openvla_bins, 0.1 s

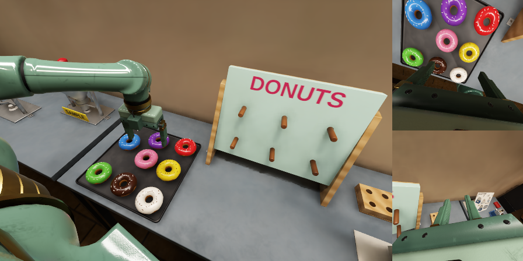R 444 -69 262, 83 -4 55, 54 -14 -83, 34. L -155 26 586, -1 73 68, 96 19 -19, 104. Base. Head 35 44. Camera 614, 0 -72 -69

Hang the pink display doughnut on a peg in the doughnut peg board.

128 128 128 128 128 128 79 121 133 144 128 121 122 241 128 128 128 128 128
